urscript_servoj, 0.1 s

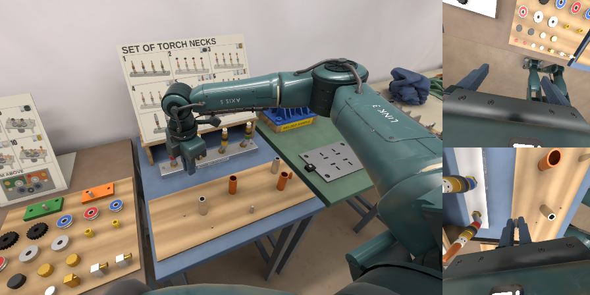R joints 92 29 -100 91 -88 81 -45, 487 -105 910, 1 0 -100, -95 -31 -1, 11. L joints 5 107 12 124 113 -94 36, 314 364 1067, 0 0 -100, 0 -100 0, 110. Torso joints 377. Base. Head -24 41. Camera 106 -34 1314, 69 -31 -65, -41 -91 0
servoj([1.6130, 0.4987, -1.7376, 1.5969, -1.5411, 1.4193, -0.7889]) # right
rq_move(230) # right
servoj([0.0852, 1.8647, 0.2030, 2.1682, 1.9764, -1.6364, 0.6279]) # left
rq_move(0) # left
set_torso([0.377])
set_base([0.000, 0.000, 0.0000])
set_head([-0.4186, 0.7140])

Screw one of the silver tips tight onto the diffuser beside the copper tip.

servoj([1.6270, 0.5040, -1.7071, 1.5190, -1.5156, 1.4600, -1.3309]) # right
rq_move(255) # right
